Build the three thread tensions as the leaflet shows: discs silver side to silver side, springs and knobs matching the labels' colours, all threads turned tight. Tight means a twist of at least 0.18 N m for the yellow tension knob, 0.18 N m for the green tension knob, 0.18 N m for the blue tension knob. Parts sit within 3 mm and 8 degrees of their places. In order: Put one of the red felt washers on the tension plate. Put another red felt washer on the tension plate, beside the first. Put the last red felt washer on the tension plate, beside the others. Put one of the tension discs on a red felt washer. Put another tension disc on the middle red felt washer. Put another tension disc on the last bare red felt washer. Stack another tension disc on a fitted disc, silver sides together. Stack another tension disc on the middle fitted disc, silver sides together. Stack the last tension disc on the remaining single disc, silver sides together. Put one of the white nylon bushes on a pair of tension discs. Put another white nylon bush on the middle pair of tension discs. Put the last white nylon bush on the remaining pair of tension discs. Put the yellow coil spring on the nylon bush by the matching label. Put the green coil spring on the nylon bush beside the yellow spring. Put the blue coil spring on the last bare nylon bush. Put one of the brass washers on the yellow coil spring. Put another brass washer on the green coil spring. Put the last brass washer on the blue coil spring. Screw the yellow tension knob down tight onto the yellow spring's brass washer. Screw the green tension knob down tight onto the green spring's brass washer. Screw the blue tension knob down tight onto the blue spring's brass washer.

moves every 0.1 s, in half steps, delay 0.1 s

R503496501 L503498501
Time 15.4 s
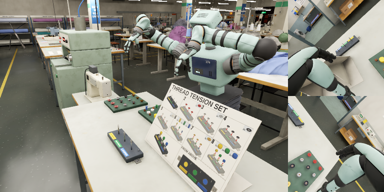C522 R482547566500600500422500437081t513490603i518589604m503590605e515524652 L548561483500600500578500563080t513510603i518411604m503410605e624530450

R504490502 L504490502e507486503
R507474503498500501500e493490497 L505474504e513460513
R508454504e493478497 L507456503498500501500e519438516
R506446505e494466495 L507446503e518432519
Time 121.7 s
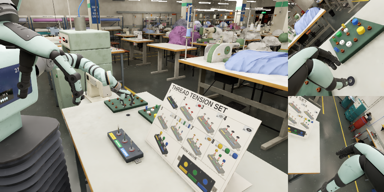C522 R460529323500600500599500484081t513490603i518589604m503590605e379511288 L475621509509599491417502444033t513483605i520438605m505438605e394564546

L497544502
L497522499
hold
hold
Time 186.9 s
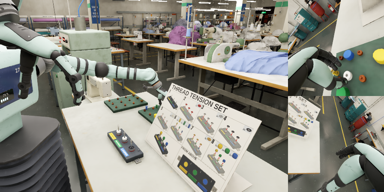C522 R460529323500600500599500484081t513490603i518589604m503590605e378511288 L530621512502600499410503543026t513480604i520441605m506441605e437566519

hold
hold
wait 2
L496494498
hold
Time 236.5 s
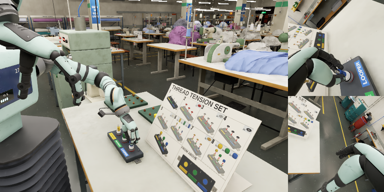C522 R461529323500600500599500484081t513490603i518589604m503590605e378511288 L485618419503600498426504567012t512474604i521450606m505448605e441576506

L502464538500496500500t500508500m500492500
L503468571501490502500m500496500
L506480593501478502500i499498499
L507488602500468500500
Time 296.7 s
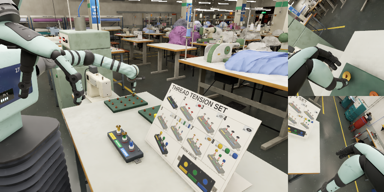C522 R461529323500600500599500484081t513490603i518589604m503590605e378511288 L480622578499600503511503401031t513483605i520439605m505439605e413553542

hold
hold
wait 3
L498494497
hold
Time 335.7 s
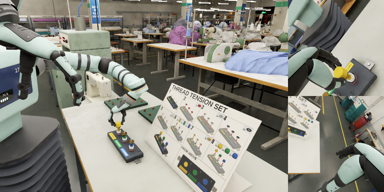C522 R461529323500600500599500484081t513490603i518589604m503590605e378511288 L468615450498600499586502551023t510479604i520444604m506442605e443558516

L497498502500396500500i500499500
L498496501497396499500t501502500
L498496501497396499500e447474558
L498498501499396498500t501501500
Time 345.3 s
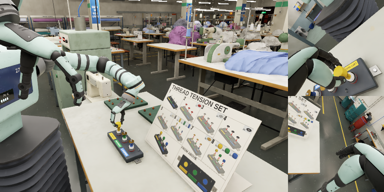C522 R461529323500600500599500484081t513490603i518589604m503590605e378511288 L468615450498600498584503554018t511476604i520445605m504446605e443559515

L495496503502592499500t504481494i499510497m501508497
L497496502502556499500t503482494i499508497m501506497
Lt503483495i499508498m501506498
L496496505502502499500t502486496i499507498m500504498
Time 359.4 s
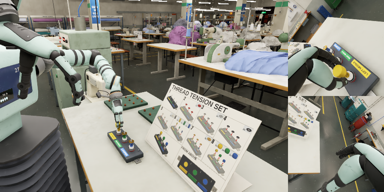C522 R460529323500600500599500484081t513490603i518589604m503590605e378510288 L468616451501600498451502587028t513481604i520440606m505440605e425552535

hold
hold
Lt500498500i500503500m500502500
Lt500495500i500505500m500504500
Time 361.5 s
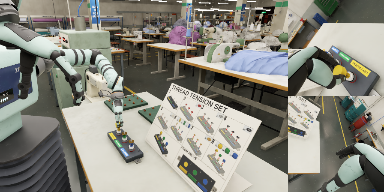C522 R461529323500600500599500484081t513490603i518589604m503590605e378510288 L468616451500600497479503598016t515474604i515443605m502447604e427551533

hold
Lt501467483i502524491m503514493
L496496501500502500500
L496496501500512500500
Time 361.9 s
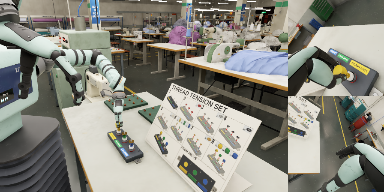C522 R461529323500600500599500484081t513490603i518589604m503590605e378510288 L468616451501600497481503598016t515474604i517443606m503447605e427551533

L496496501500522500500
L496496501500526500500
L496496501500528500500
L493496500500520500500
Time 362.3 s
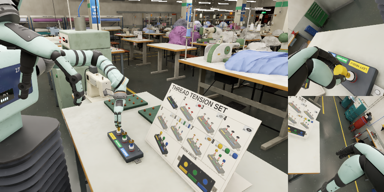C522 R461529323500600500599500484081t513490603i518589604m503590605e378510288 L469615451500600497497503600017t513474604i520444606m505446605e429553532

L493496500
hold
hold
L491496501503510501500
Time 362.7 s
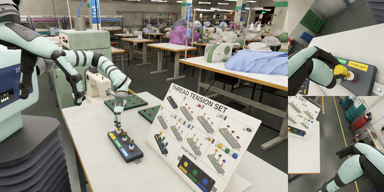C522 R461529323500600500599500484081t513490603i518589604m503590605e378510288 L469615451500600496503504600017t514474604i519443606m505446605e429553531

L489496502503520501500t501467483
L489496502500524500500
L489498502500524500500
L489496502501516502500
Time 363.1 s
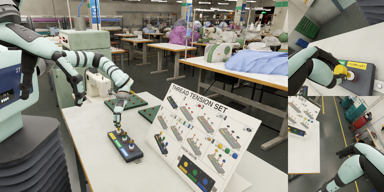C522 R461529323500600500599500484081t513490603i518589604m503590605e378510288 L469616450500600497518503598016t516474604i519443606m505447605e431554530

Lt498467483
hold
hold
L488496503502508499500
L488496503500516500500t496467483
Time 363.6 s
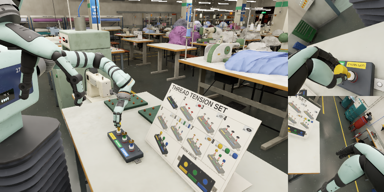C522 R461529323500600500599500484081t513490603i518589604m503590605e378510288 L469615450500600497520503598016t517474604i519443606m504447605e431555529

L488496503501518502500
L488496503501518502500
hold
hold
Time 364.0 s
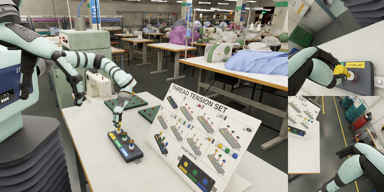C522 R461529323500600500599500484081t513490603i518589604m503590605e378510288 L469615450499600496530504595016t516474604i519443606m504447605e433556528

L488498503503510501500
L489498505503518501500
L489498505501520502500t495467483i498523491
L489498505501518502500
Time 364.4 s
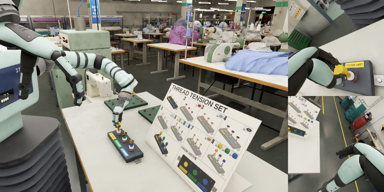C522 R461529323500600500599500484081t513490603i518589604m503590605e378510288 L469615450499600497537503593016t516474604i519443606m504447605e434556526

L489496505502512499500
hold
hold
L489498505501510502500
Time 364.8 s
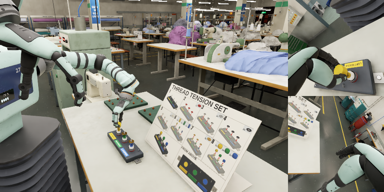C522 R461529323500600500599500484081t513490603i518589604m503590605e378510288 L469615450500600497542503591016t516474604i517443606m504447605e435556526

L489498505501516502500t493467483
L489496505503520501500
L489496505503518501500
L489498505501512502500
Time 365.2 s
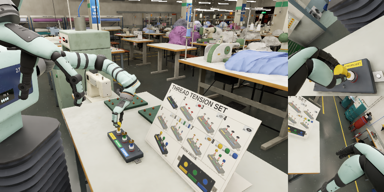C522 R461529322500600500599500484081t513490603i518589604m503590605e378510288 L469615450499600497551503586017t513475604i517443606m504447605e436557524

hold
hold
L495496503500500500500
hold
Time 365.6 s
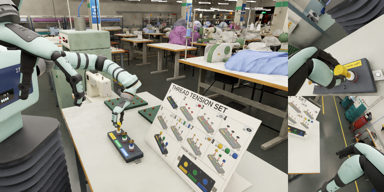C522 R461529323500600500599500484081t513490603i518589604m503590605e378510288 L469615450499600497552504585017t513475604i517443606m504447605e436557524

hold
hold
L498498501500500500500
hold
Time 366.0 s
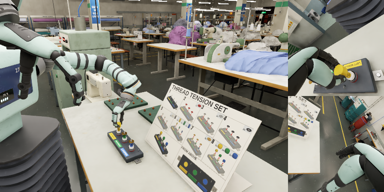C522 R461529323500600500599500484081t513490603i518589604m503590605e378510288 L469615450499600496552504586017t513475604i517443606m504447605e436557524

hold
Lt495467483
L498498501500500500500
hold
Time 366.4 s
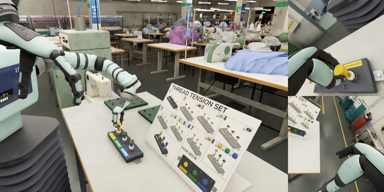C522 R461529323500600500599500484081t513490603i518589604m503590605e378510288 L469615450499600496551504586017t512475604i517443606m505447605e436558524

Lt501472485i499524490
L498496508t514484493i499521492m499513494
Lt514490496
hold
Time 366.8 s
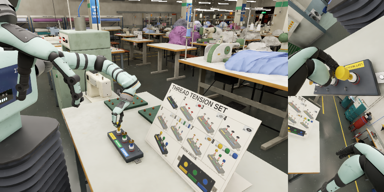C522 R460529322500600501599500484081t513490603i518589604m503590605e378510288 L468616448499600495551505586000t502451594i514451604m506452603e437558523

Lt513489495i502519492m498514493
Lt511490495i503519492
L497498517504506499500t508500500i502513495m497509496
L493498522504510499500t505520507i503498499m496497499
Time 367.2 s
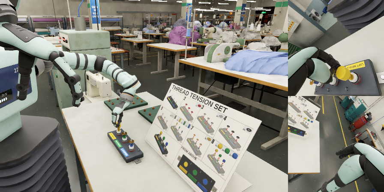C522 R461529322500600501599500484081t513490603i518589604m503590605e378510288 L468615448499600495551505586000t504449594i516452605m508452604e437558523

L496498519503508501500t507533509i504488500m498487501
L497498517503506501500t508534510i502488500m499487501
L499498516t511537510i501489500
L498496518t513541509i501495500
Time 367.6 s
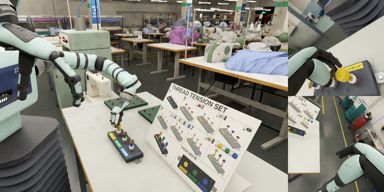C522 R460529322500600501599500484081t513490603i518589604m503590605e378510288 L468614448498600497556503583005t502458595i520439605m505440605e438557522

L497496517t517540506i500499500
L500492510t518529502i499501500m501499500
L505474507t503500501
L508468509500498500500t497487501
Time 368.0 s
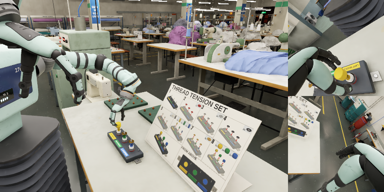C522 R461529324500600500599500485081t513490603i518589604m503590605e378511288 L468612452498600497556503583051t519501603i520437605m505437606e437555524

L515472519500490500500t494484501
L523480530500480500500
L528488537500470500500
L529492538500464500500
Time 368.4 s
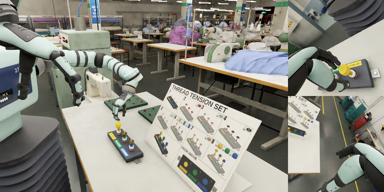C522 R460529323500600500599500484081t513490603i518589604m503590605e378510288 L472607456499600497547503588035t513485605i520438605m506437606e434552527

L528494537500462500500
L528496537500462500500
L528496534502464499500
L528496534502462499500
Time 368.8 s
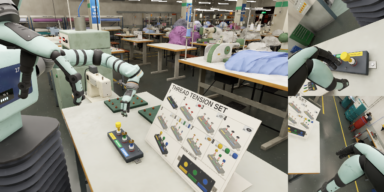C522 R461529323500600500599500484081t513490603i518589604m503590605e378510288 L479607464499600497520503598034t513484605i520438605m506437606e430550532

L529496536499462498500
L528498537499462498500
L528498537500462500500
L527498535500464500500e491484508
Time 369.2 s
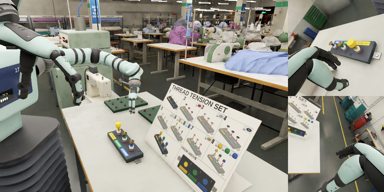C522 R461529323500600500599500484081t513490603i518589604m503590605e378510288 L486607472500600497490503600034t513484605i520438605m506437606e426547535

L528496534500462500500
L529496536502462499500
L528496534501462497500
L527496535499462498500
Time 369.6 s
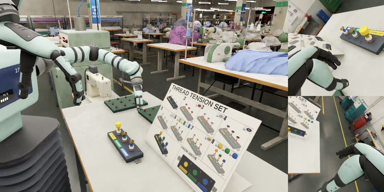C522 R461529323500600500599500484081t513490603i518589604m503590605e378511288 L493607480501600498463502593034t513484605i520438605m506437606e423544537

L527496535500462500500
L528498534502462499500
L529498536502462499500
L529496536500462500500
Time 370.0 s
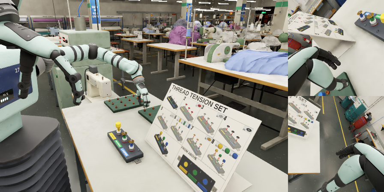C522 R460529323500600500599500484081t513490603i518589604m503590605e378511288 L499607488501600498437502578034t513484605i520438605m506437606e422542538

L527496535499462498500
L527496535501464497500
L528496534502464499500
L528496534500462500500
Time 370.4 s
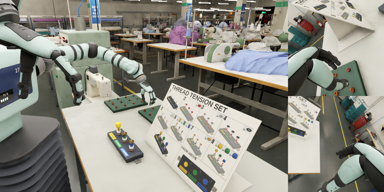C522 R461529323500600500599500484081t513490603i518589604m503590605e378511288 L506607496502600498418503557034t513484605i520438605m506437606e423541537

L528498534500462500500
L528498534502462499500
L528500534502462499500
L527502535502462499500
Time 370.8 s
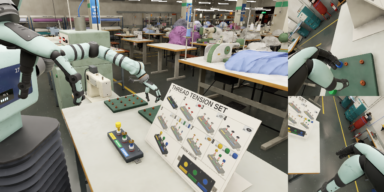C522 R461529323500600500599500484081t513490603i518589604m503590605e378511288 L513607504502600499405503531034t513484605i520438605m506437606e425540536

L528502534502462499500
L528504534500462500500
L527508532500462500500
L525510534502462499500
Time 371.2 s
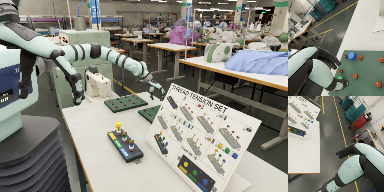C522 R461529323500600500599500484081t513490603i518589604m503590605e378511288 L519608512502600499400502502034t513484605i520438605m506437606e428542533

L526514531502462499500e526512477
L525520529502464499500
L520526525502472499500
L515532521502480499500
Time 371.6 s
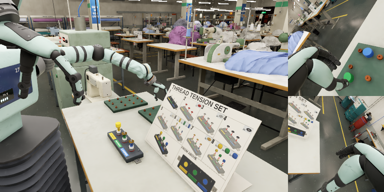C522 R461529323500600500599500484081t513490603i518589604m503590605e378511288 L525613518503600500403503475034t513484605i520438605m506437606e433546529

L509534513
L503532505500498500500
L498522501
L497512499
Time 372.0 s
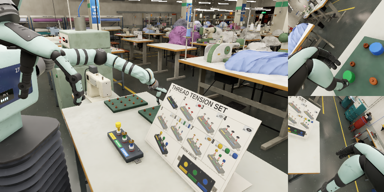C522 R461529323500600500599500484081t513490603i518589604m503590605e378511288 L528621521502600500405502469034t513484605i520438605m506437606e436550526

L497504499
hold
hold
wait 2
L498498497
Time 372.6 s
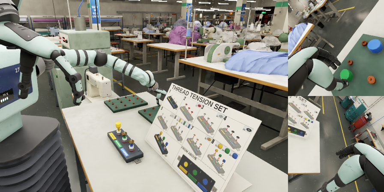C522 R461529323500600500599500484081t513490603i518589604m503590605e378511288 L528622521503600500405503469034t513484605i520438605m506437606e436551526

hold
L497496499
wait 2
L497508499
L497520499
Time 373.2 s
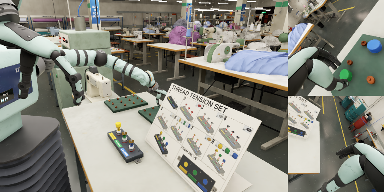C522 R461529323500600500599500484081t513490603i518589604m503590605e378511288 L528622521503600500405503469034t513484605i520438605m506437606e436552526

L497520499
L498514501
hold
hold
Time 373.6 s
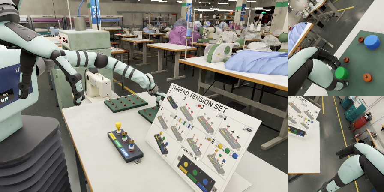C522 R461529323500600500599500484081t513490603i518589604m503590605e378511288 L528627521503600500405503469034t513484605i520438605m506437606e436554525

L497496499
hold
Lt500498500i500502501m500504500
Lt500495500i500504501m500506500
Li500505500m500506500
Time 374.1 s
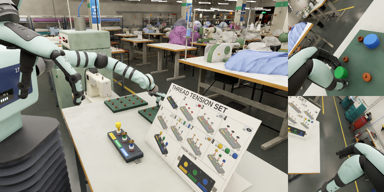C522 R461529323500600500599500484081t513490603i518589604m503590605e378511288 L528627521503600500405503469030t513483605i520439606m506440606e436554525

Lt500495500i500507500m500506500
Lt500495500i500507500m500506500
Lt499497500i500506500m500506500
Lt500497499i500502499m500502499
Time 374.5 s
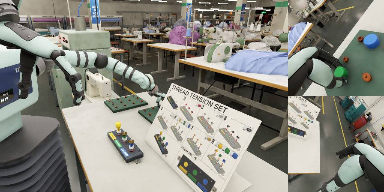C522 R461529323500600500599500484081t513490603i518589604m503590605e378511288 L528627521503600500405503469022t513480605i520445606m506446606e436554525

Lt500491498i499503499m500503498
Lt501486496i499505498m499504497
Lt501486496m499505497
Lt501486497i499507498m500507498
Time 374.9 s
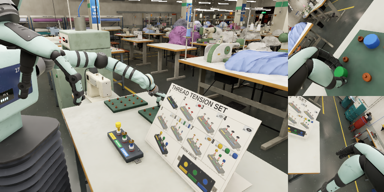C522 R461529323500600500599500484081t513490603i518589604m503590605e378511288 L528627521503600500405503469020t513478604i520445606m505446605e436554525

L497488499t501487497i499508498m500507498
L497478499
L496464498t501489497i499507498m500505498
L494450495t501490498i499505499m500504499
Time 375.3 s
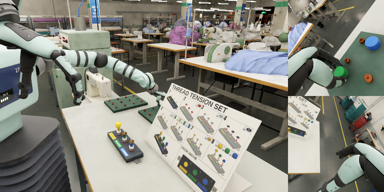C522 R461529323500600500599500484081t513490603i518589604m503590605e378511288 L527623521503600500405503469019t513478605i520446606m505446605e436552526

L481430479501506502500
L466418460501514502500
L451432439500518500500t501489497i499506498m500505498
L437456422498522501500t501487497i499507498m499506498e474460523
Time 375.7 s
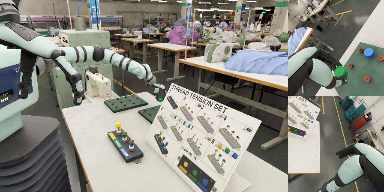C522 R461529323500600500599500484081t513490603i518589604m503590605e378511288 L521608512503600501403503477020t513478605i520446606m506446606e430542532

L434478414498524501500t501486496
L435492409498524501500i499507498
L434498407499524503500
L436498406499524503500
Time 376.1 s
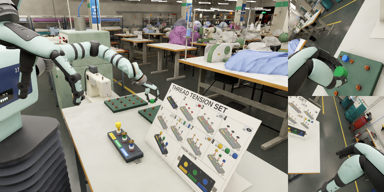C522 R461529323500600500599500484081t513490603i518589604m503590605e378511288 L507606493503600501400503495019t513478605i520446606m505446606e426538535

L437498405498524501500
L439498404498524501500
L442498404498524501500
L443498403498524501500
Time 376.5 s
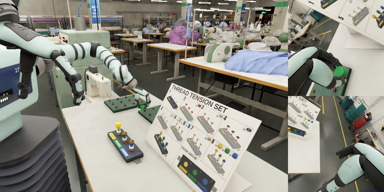C522 R460529323500600500599500484081t513490603i518589604m503590605e378511288 L494606472503600500401503513019t513478605i520446606m505446606e428540533

L445498402498524501500e532514473
L447500401498524501500e538514467
L448502400500524500500
L453504403501520502500
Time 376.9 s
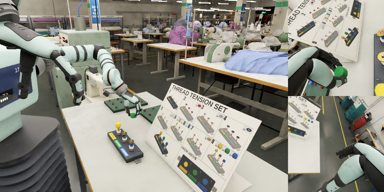C522 R461529323500600500599500484081t513490603i518589604m503590605e378510288 L483606450503600499405503530019t513478605i520446606m505446606e436544526

L461506418498512501500
L470510438
L481514462
L489516481
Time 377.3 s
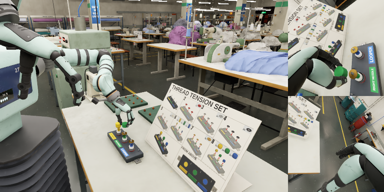C522 R461529323500600500599500484081t513490603i518589604m503590605e378510288 L477609436503600499406503535019t513478605i520446606m505446606e443550518

hold
hold
L498498501
L498498501
hold
